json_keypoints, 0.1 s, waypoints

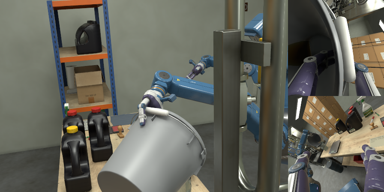R 656 -166 354, 12 96 -26, 70 -27 -66, 126, tips 0 -75 146, 12 74 147, -12 74 147. L 374 839 423, -21 91 -36, 23 40 89, 0, tips 0 8 144, 12 -10 146, -12 -8 145. Camera -121 1597 761, 52 -81 -26, -85 -53 -7
{"right": {"points": [641.8, -281.3, 384.9, 604.8, -146.8, 401.8, 707.5, -185.8, 305.4], "thumb": [0.0, -74.9, 145.6], "index": [11.5, 73.7, 146.7], "middle": [-11.5, 73.7, 146.7]}, "left": {"points": [399.2, 729.3, 466.3, 376.7, 842.6, 432.3, 372.0, 834.6, 414.6], "thumb": [0.0, 7.7, 144.5], "index": [11.5, -9.7, 145.9], "middle": [-11.5, -8.1, 145.2]}}

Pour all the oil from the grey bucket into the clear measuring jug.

{"right": {"points": [641.2, -283.4, 384.3, 604.2, -148.9, 401.4, 706.9, -187.8, 305.0], "index": [11.5, 73.6, 146.8], "middle": [-11.5, 73.6, 146.8]}, "left": {"points": [393.0, 740.0, 454.4, 359.1, 852.7, 428.9, 354.9, 845.5, 410.7], "thumb": [0.0, -19.6, 127.2], "index": [11.5, 14.1, 132.6], "middle": [-11.5, 14.8, 133.4]}}
